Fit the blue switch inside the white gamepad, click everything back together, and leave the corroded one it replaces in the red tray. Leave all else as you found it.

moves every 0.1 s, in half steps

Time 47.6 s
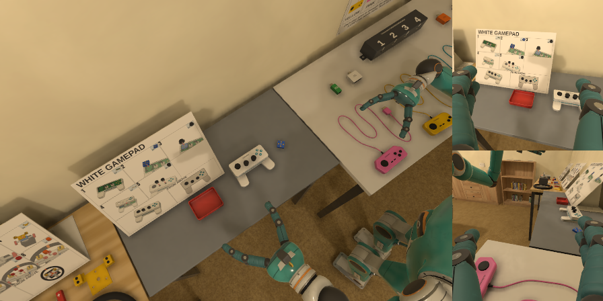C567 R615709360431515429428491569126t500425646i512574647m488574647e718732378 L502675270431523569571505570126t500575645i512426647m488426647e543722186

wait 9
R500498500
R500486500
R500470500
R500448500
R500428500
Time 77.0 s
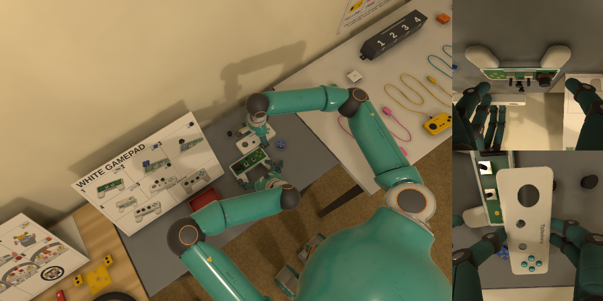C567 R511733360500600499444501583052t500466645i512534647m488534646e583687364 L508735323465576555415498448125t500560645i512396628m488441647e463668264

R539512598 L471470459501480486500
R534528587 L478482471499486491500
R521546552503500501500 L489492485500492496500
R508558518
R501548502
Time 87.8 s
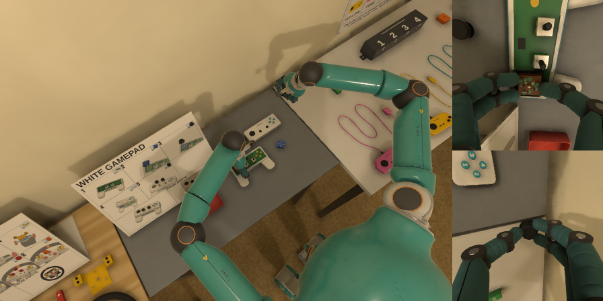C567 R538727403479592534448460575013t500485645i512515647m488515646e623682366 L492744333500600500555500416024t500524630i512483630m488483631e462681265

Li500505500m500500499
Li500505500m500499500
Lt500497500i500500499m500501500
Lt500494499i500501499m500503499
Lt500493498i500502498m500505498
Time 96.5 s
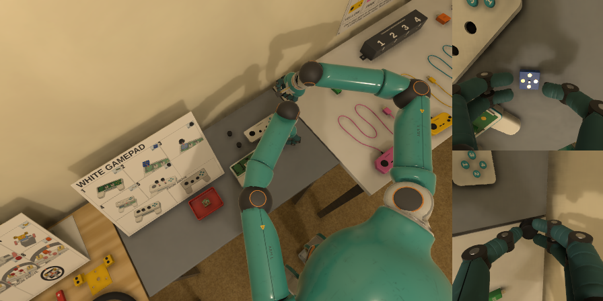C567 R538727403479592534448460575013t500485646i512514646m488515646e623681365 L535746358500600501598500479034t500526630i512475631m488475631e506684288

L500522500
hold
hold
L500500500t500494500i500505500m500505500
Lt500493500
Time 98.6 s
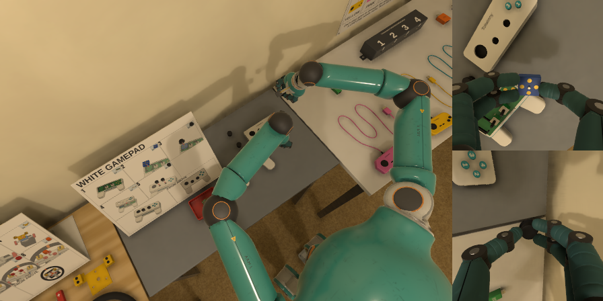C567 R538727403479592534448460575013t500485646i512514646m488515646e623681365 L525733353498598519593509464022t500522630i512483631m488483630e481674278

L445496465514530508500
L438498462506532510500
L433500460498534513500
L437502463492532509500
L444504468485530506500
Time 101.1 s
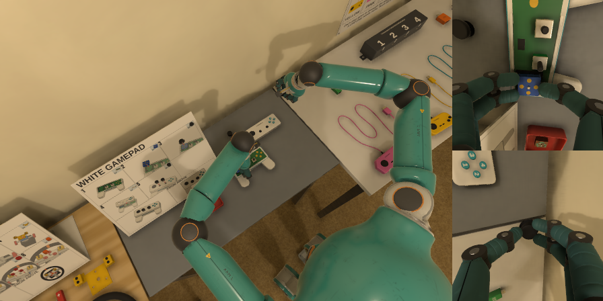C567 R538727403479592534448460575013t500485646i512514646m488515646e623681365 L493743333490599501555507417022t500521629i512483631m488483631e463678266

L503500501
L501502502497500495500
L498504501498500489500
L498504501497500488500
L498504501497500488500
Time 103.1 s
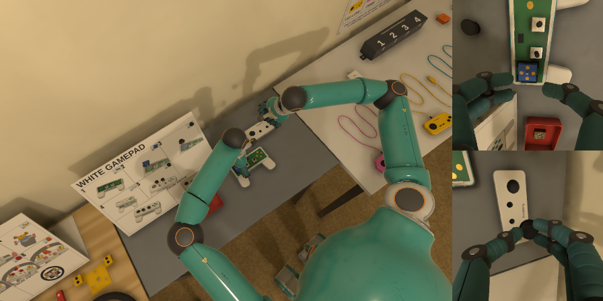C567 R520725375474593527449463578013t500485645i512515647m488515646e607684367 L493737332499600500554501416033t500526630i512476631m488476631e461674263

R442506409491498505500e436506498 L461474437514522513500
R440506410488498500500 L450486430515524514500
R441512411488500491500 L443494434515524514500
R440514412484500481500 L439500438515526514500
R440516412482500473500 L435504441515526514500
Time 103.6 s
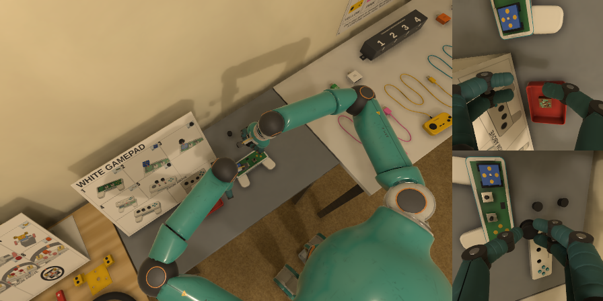C567 R503728348478596516447474581013t500485645i512515647m488515646e584686365 L478731314487598517532520408033t500526630i512476631m488476631e447670240

R443518415480500470500 L437506444515524514500
R450520425482500473500 L444508452514520513500
R467524452490500483500 L458508464509516508500
R486530480496500493500e479506487 L473504477506510506500
R496520498e496504498 L487502489
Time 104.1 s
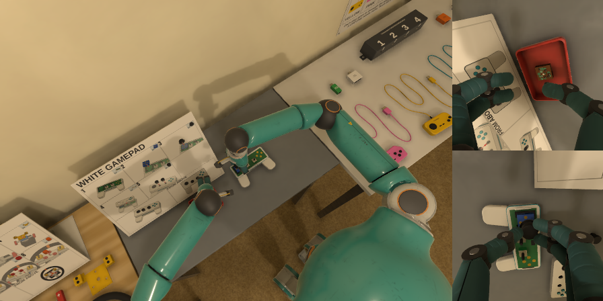C567 R492734332498600504444495583013t500485645i512515647m488515646e563688355 L465733303482593531514533407033t500526630i512476631m488476631e440671219

L496500498501502502500
R500500500
hold
R500502500
R503512498 L500500500
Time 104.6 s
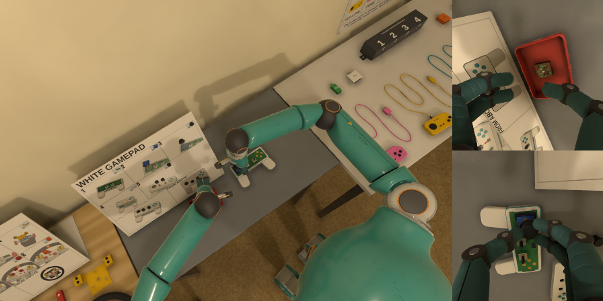C567 R492735332497600504444495583013t500485645i512515647m488515646e563688355 L464733303482593531513534407033t500526630i512476631m488476631e440671218

R505522497
R505522497
R502516499
R500508500
hold
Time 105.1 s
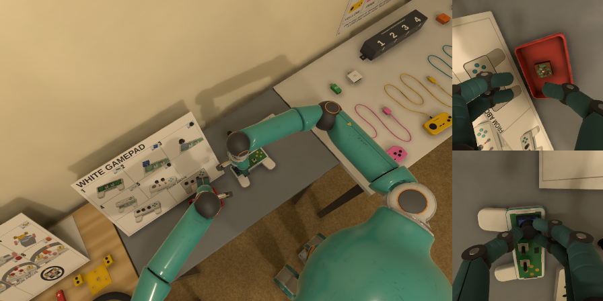C567 R493740332497600504444495583013t500485645i512515646m488515646e564691356 L464733303482593531513534407033t500526630i512476631m488476631e440671218

R500502500
hold
Rt500506498m500495499 Lt500503500i500497500m500497500
Rt500502499i500498499m500498499 Lt500509503i500488505m500488505
Rt500499500i500501500m500501500 Lt500512510i500485514m500485514
Rt500498500i500502500m500502500 Lt500522515i500480513m500480513
Rt500497500i500503500m500503500 Lt500525512i500480509m500480509
Rt500496500i500504500m500504500 Lt500519506i500483504m500483504
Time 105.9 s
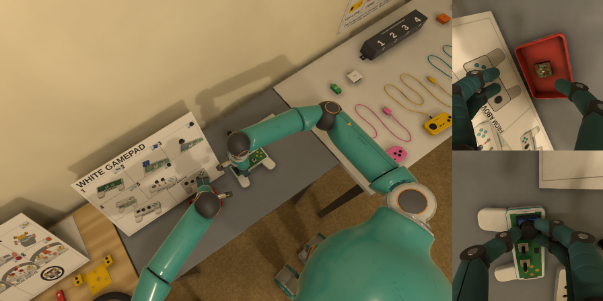C567 R493740332497600504444495583017t500483645i512517647m488517646e564691356 L464733303482593531513534407079t500549644i512453645m488453645e440671218

Rt500488500i500512500m500512500 Li500488501m500488501
Rt500480500i500519500m500519500 Lt500504499
R500496500t500478500i500521500m500521500 Li500497500m500497500
R500484500 L507500505497506499500t500501500
R501470502501500502500 L517498509496512500500
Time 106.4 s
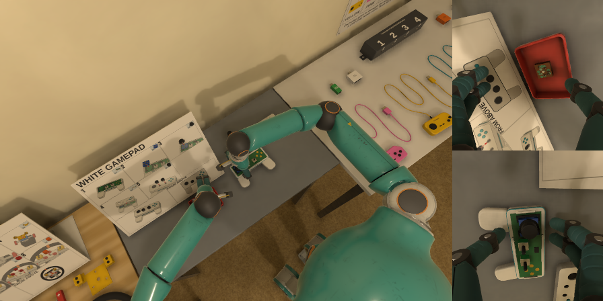C567 R493738332497600504444495583062t500460646i512539647m488539647e564690356 L465733303483594531511533406102t500560645i512441646m488441646e440671219

R510460517504500507500 L530494515494520501500
R524460537506500515500 L541492522492528502500e510490541
R535472556511500523500 L547492526489532502500e514486548
R544484572513500527500e596496541 L550492526488534503500
R546492579510500517500e594496533 L550494526490536503500
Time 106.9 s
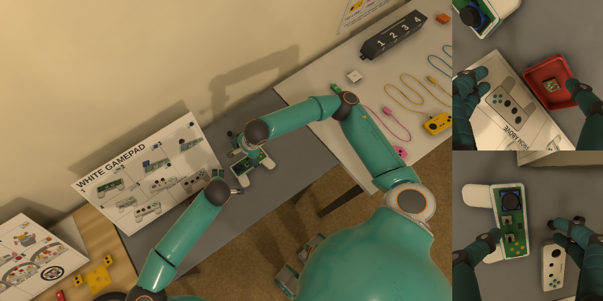C567 R500730343482598512446480582068t500457645i512542647m488542646e579687363 L476731309488596526486525404102t500560646i512441646m488441646e443669230

R548492586507500508500e580492523 L551494528493536504500
R547502584502500496500e562498515 L549500525494536506500
R543504582497500490500e542496508 L550498526497536506500
R539506575489500481500e515494503 L549498525499536505500
R533510569483500475500e497496499 L547500526499536505500
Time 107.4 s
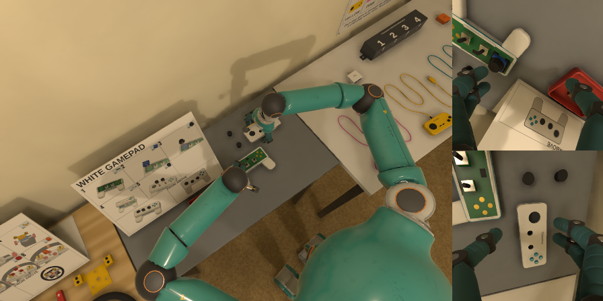C567 R511730363483598512446480582068t500457645i512542647m488542646e593686367 L488730315491596525456519412102t500560646i512441646m488441646e448668242

R526522557483500475500 L545504522503532510500
R521530543486500480500 L542504520509528516500
R513536527493500488500 L537504516515524521500
R506534510 L534504515517520525500
R500522500500500500500 L534506515519518524500
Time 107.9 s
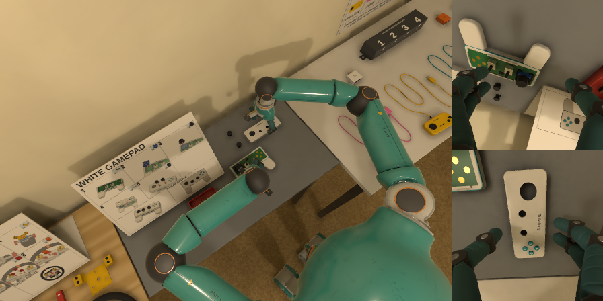C567 R517738375500600500444500583068t500457645i512542647m488542646e591689366 L500731321484592537430516430102t500560646i512441646m488441646e453667251

L533508513519520524500
L533506513520520526500
L531506514520520526500
L530508512519518524500
L525512511517516520500
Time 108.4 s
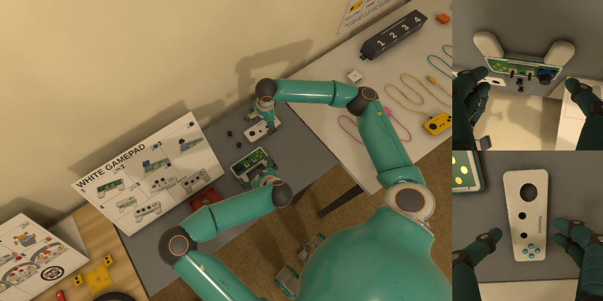C567 R517739375500600500444500583068t500457645i512542647m488542646e591689366 L509733325473578556416509447102t500560646i512441646m488441646e460667260

L517518506511512515500
L509524504
L505518501501502502500
hold
hold
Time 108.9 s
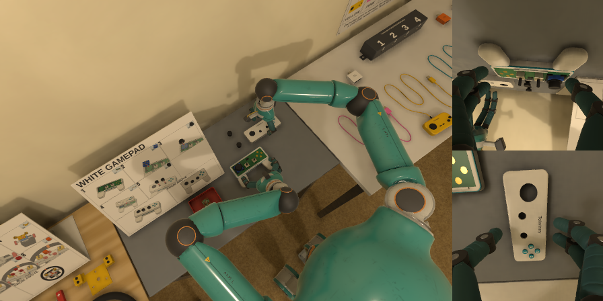C567 R517739375500600500444500583068t500457645i512542647m488542646e591689366 L512737326472573562412506452102t500560646i512441646m488441646e462670263

hold
R501514502 L496512505
R499526503 L491526508
R498534501 L492530507
R498530501 L498526504
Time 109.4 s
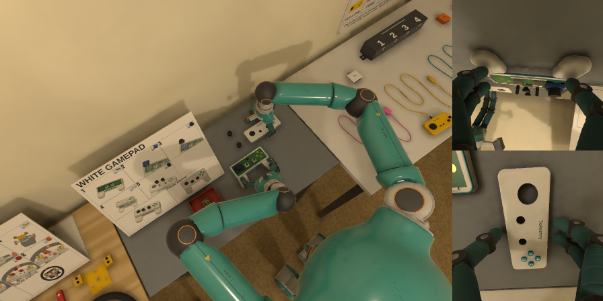C567 R517744375500600500444500583068t500457645i512542647m488542646e591691366 L510741327472573562412506452102t500560645i512441646m488441646e462673264

R500518500 L500522500
L499526498
L499526498
R498502501
hold
Lt500498501
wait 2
Li500501501
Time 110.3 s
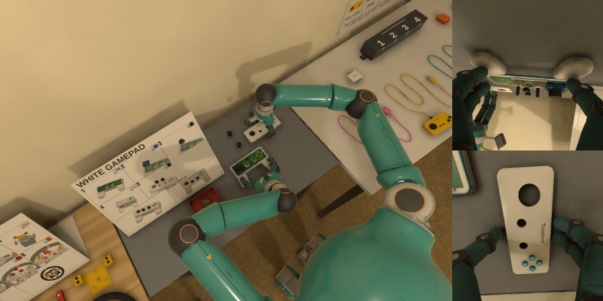C567 R517746375500600500444500583068t500457645i512542647m488542646e591692366 L511742328470572563412506452103t500561645i512441646m488441646e462674264

R498502504
Lt500497501
hold
Li500501501
hold
Rt500505500i500495500m500495500 Lt500496501
hold
Rt500505500i500495500m500495500 Li500501501
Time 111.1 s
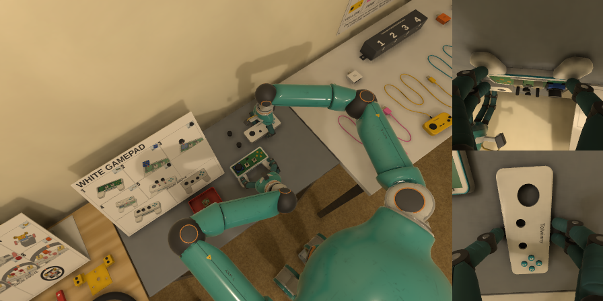C567 R517746375500600500444500583064t500459645i512540647m488540646e591692366 L511741328470572563412506452103t500561645i512441646m488441646e462674264

Rt500505500i500495500m500495500
Rt500505500i500495500m500495500 Lt500496501
Rt500501500i500495500m500495500
Rt500505499
Rt500516496i500489498m500489498 Li500502501
Rt500527493i500482496m500482496 Lt500495501
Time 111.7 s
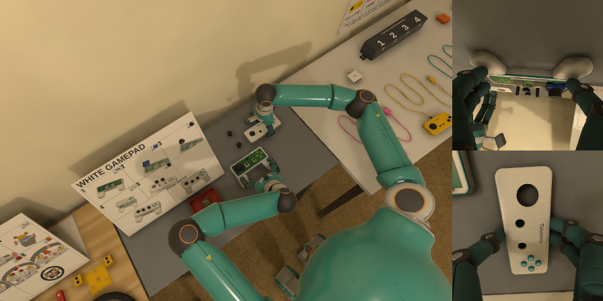C567 R517746375500600500444500583053t500464645i512534647m488534647e591692366 L511741327470572563412506452103t500561645i512441647m488441646e462674264

Rt500528492i500479495m500480495
R499492503t500529491i500478494m500478494
R499476503i500477494
R496454498
R494434490m500478495
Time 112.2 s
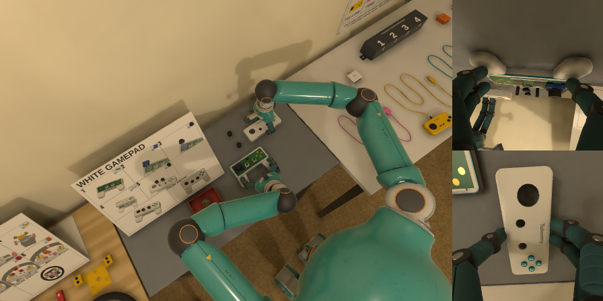C567 R516738374500600500444500583052t500465645i512534647m488534646e591690366 L511741327470572563412506452103t500561645i512440647m488441646e462674264

R484438465e482466497
R473468430499500498500 Li500503501
R463494408
R459502401499498498500
R461502405 Lt500494501
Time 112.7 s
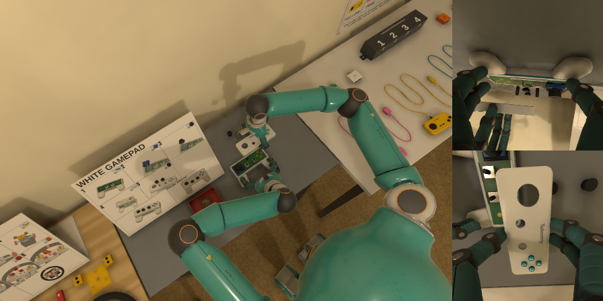C567 R509732356500600500443500582052t500465645i512534647m488534646e582687364 L511741327470572563412506452103t500561645i512440647m488441646e462674264

R463502408 Lt500494502
R471506427
R482514453e475502489
R490516478 Li500504501
hold
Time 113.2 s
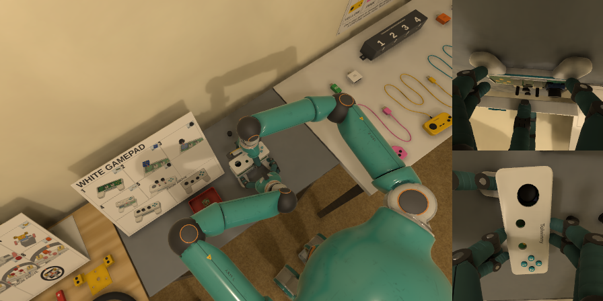C567 R503734338501600500443500582052t500465645i512534647m488534646e573688361 L511741327470572563413506452103t500560646i512440647m488441646e462674264

R498504501 Lt500494501
hold
Li500504501
R499508503
R499518503499498503500
R498528501 Li500505501
R499530503501500502500
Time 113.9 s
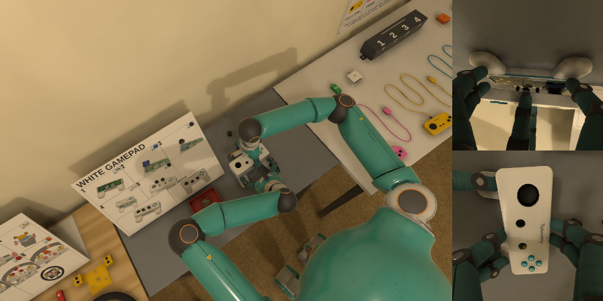C567 R503737338499600500442500582052t500465645i512534647m488534646e573690361 L511741327470572563413506452103t500560646i512440646m488441646e462674264

R498526501 Lt500494500
R499522503
R499516503
Lt500493501
hold
hold
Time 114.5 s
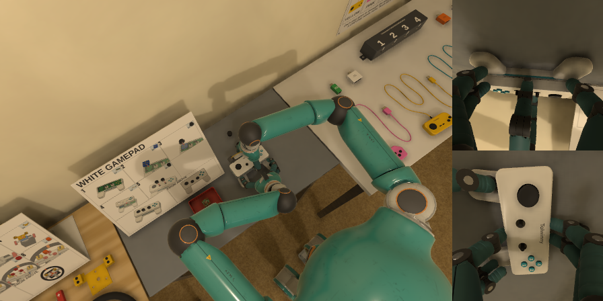C567 R503741338499600501443499582052t500465645i512534646m488534646e574692361 L511742327471572563412506452103t500561645i512440647m488441646e462674264

Li500506502
R498504501 Lt500493502
R498510501
R498518501
R499524503 Li500506501
R499530503
hold
Lt500492501
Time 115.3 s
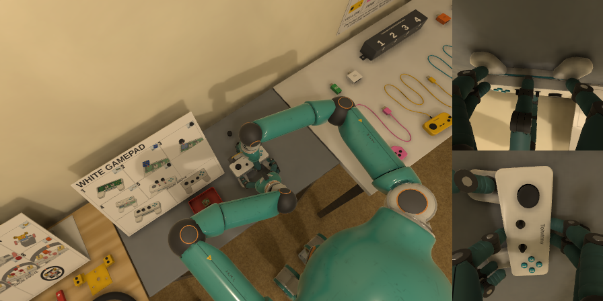C567 R503742338498600501443498582051t500466644i512534646m488534646e574693361 L511741327470572563412506452103t500561645i512441647m488441646e462674264

R499520503 Li500506501
R499510503
R499502503
R498496501 Lt500492502i500507501
R498496501
hold
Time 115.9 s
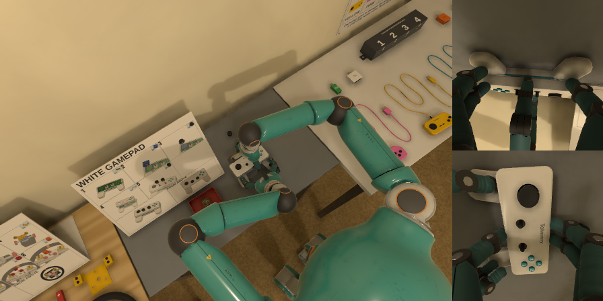C567 R503742338499600501443499582052t500465645i512534646m488534646e574692361 L511741327470572563412506452103t500560645i512440646m488441646e462674264

hold
R499500503t500515497i500489498m500489498
R499502503t500499500i500499500m500499500
Rt500499500i500501500m500501500 Li500508501
Rt500498500i500502500m500503500
Rt500497500i500504500m500504500 Li500508502
Lt500491501
hold
R498500501
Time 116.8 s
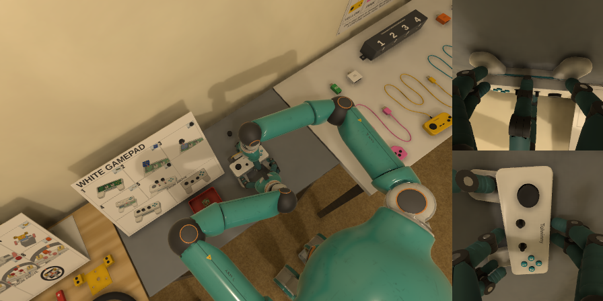C567 R503742338499600501443499582061t500461645i512539647m488539646e574692361 L511741327470572563413506452103t500560646i512440646m488441646e462674264

R498488501t500499500
R498474504
R492458514 Li500509502
R486452527
R472468551
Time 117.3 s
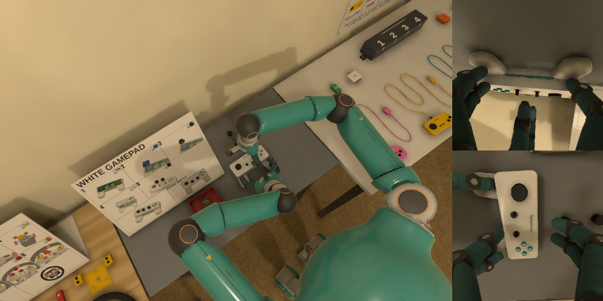C567 R500732342499600501443499582062t500460645i512539647m488539646e573688361 L511741327470572563412506452103t500560646i512440647m488441646e462674264

R460492574499500498500e480486489
R459512577t500500501e474492487
R466522564 Li500510501
R478532538500500500500 Lt500491501
R489530518
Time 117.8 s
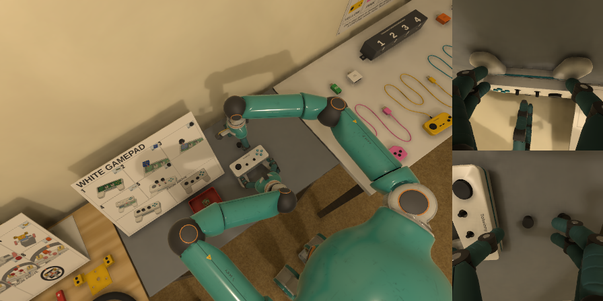C567 R492736357500600499443501582062t500460646i512539647m488539646e567687358 L511741328470572563412506452103t500561645i512440646m488441646e462674264

R499522505
hold
hold
hold
R500508500t500508500i500492500m500492500 Li500510502
R502516499t500512500i500488500m500488500
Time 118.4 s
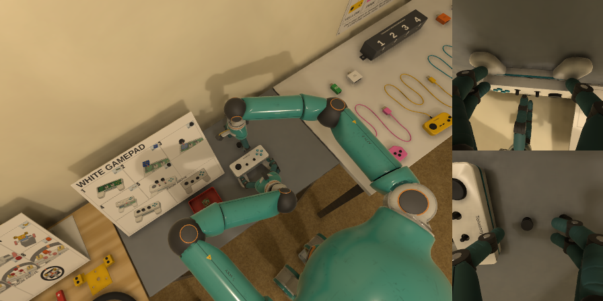C567 R493738357500600500443500582060t500461646i512538647m488538647e567689358 L511742328470572563412506452103t500561645i512440646m488441646e462674264

R502524499t500512500i500488500m500488500
R501528502t500504499i500497500m500497500 Li500511502
R501526502t500508498i500494499m500494499 Lt500490501
R500520500t500504500i500496500m500497500
R498512501t500504500i500495500m500495500
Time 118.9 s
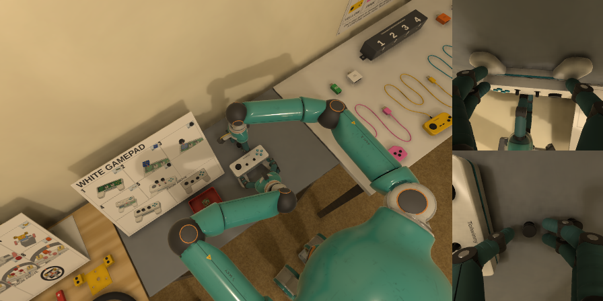C567 R493744357500600500443500582034t500475645i512526646m488526646e568692358 L511742328470572563412506452103t500560645i512440646m488441646e462674264

Rt500504499i500496499m500496499
Rt500515495i500489497m500488497 Lt500490502
Rt500503500i500498500m500498500
Ri500500501m500500501 Li500512502
Rt500499503i500499502m500499502
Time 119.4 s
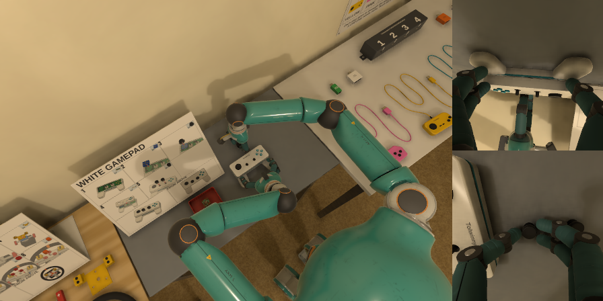C567 R493745357500600500443500582021t500482644i512520646m488520646e568693358 L511741328470572563412506452103t500561645i512440646m488441646e462674264

Ri500497501
Rt500503500i500496500m500496500
Rt500505500i500495500m500495500
Rt500505500i500495500m500495500
Ri500495500m500495500 Lt500489502
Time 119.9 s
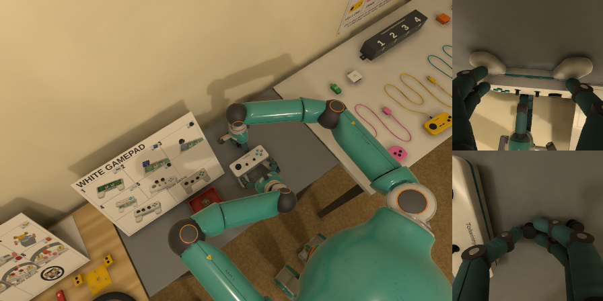C567 R493745357500600500443500582013t500485646i512515647m488516647e568693358 L511741328470572563412506452103t500561645i512440646m488441646e462674264

Rt500499500i500495500m500500499 Li500512502
Rt500504499i500497499m500496499
Rt500514494i500491496m500490496
Rt500519491i500489495m500486495
Rt500517492i500489495 Li500513502
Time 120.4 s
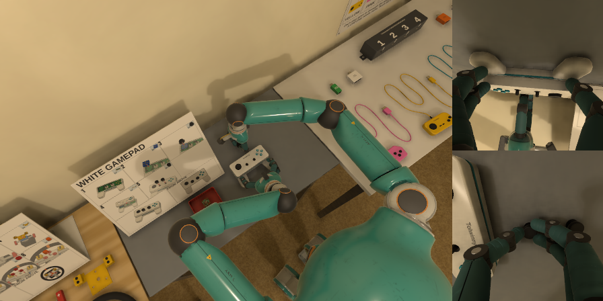C567 R493745357500600500443500582009t500487645i512512646m488514647e568693358 L511741327470572563413506452103t500560646i512440646m488441646e462674264

R498500501m500486495 Lt500489501
R498488501i500489495
R498470501
R502446496
R505434485
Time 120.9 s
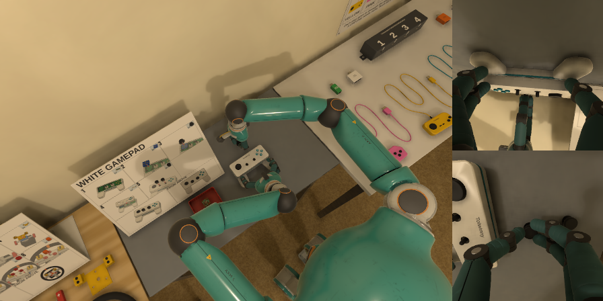C567 R493738356500600500443500582008t500488645i512512646m488514647e568689358 L511741328470572563412506452101t500559646i512441647m488441646e462674264

R516448456e505470504
R525474428e510484506 Lt500491501
R528492417e510498506 Lt500492501
R526500422499500498500t500517492i500488495m500484494e506502503
R519512445t500520490i500486494m500482492 Lt500493501
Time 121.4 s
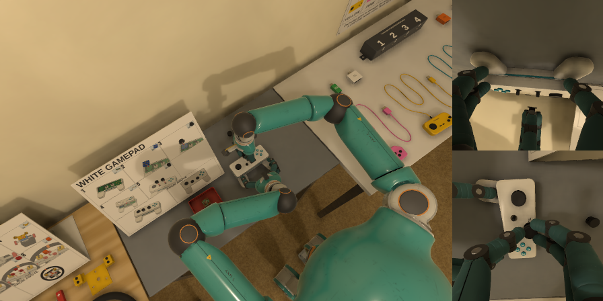C567 R499730340499600500443499582008t500488645i512512646m488514647e570686359 L511741328471572563412506452100t500558645i512441647m488441646e462674264

R510516469t500522489i500484493m500481491 Lt500494501
Rt500519491i500486494m500483493
R499506498t500515493i500489495m500486494 Lt500495502
Ri500490496
Lt500495502
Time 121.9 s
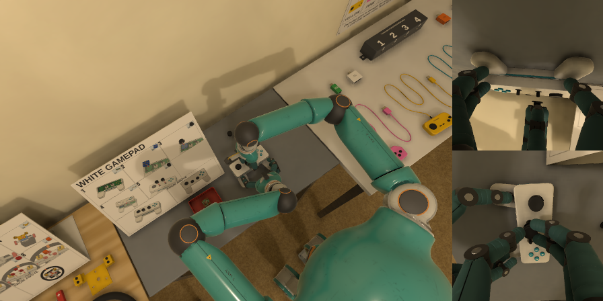C567 R501732334500600500443500582007t500488645i512511646m488514647e570687359 L511741328471572563412506452100t500558646i512442647m488441646e462674264

Lt500496501
hold
Lt500497500
Li500511501
Li500510501
Lt500498501
hold
Lt500498501i500509502
R498504501502500499500
R496506500504500500500 Lt500499501
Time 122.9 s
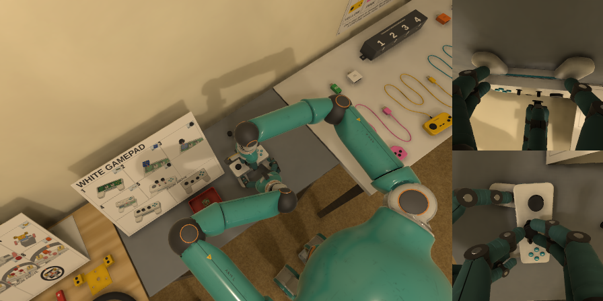C567 R501733334501600501443499582008t500488645i512512646m488514647e570687359 L511741328471572563412506452100t500559646i512443647m488441646e462674264

R496508500 Li500508501
R498510501
R499514503 Li500507501
R499514503 Lt500499500
R498512501 Lt500500499
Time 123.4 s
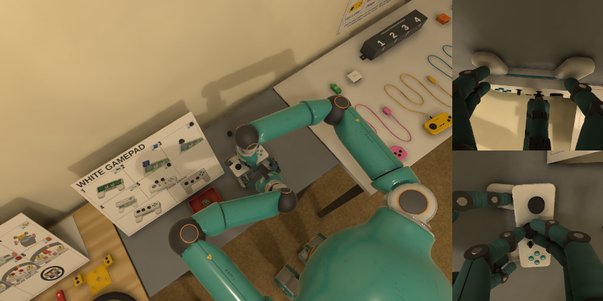C567 R501735334500600502443499582008t500488645i512512646m488514647e569688359 L511741328471572563412506452100t500559646i512443647m488441646e462674265

Lt500501500i500506501
hold
hold
R498508504 Li500505501
R498514504
R498518501 Lt500501500i500504501
